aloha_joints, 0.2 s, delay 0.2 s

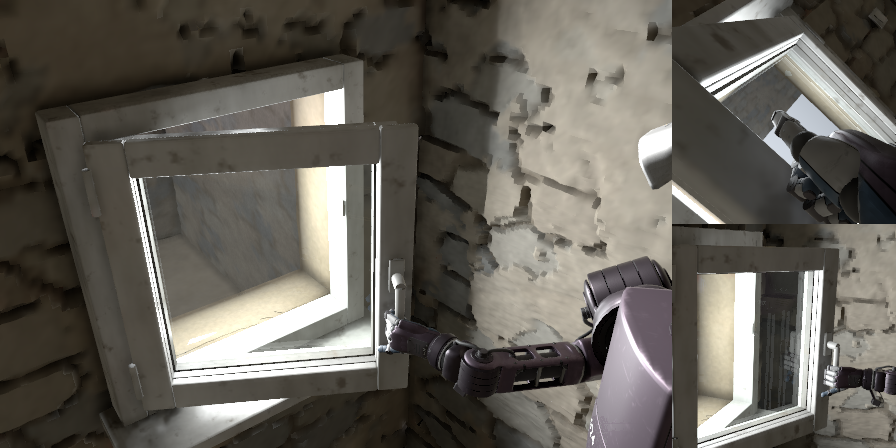R joints -27 38 0 128 -55 -60 -5, 372 -411 1193, 27 -96 1, 96 27 1, 0, tips 56 80 66, 18 39 59, 4 38 54, -10 39 57, -24 44 67. Torso joints 927. Camera 318 524 1898, 16 -87 -47, -99 -17 -2
[-0.464, 0.657, -0.002, 2.239, -0.954, -1.045, -0.092, 0.00, 0.056, 0.080, 0.066, 0.018, 0.039, 0.059, 0.004, 0.038, 0.054, -0.010, 0.039, 0.057, -0.024, 0.044, 0.067, 0.927]

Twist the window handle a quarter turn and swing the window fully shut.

[-0.394, 0.602, -0.025, 2.178, -1.045, -1.002, 0.001, 0.00, 0.054, 0.081, 0.067, 0.019, 0.038, 0.055, 0.004, 0.038, 0.050, -0.010, 0.038, 0.054, -0.024, 0.043, 0.065, 0.928]
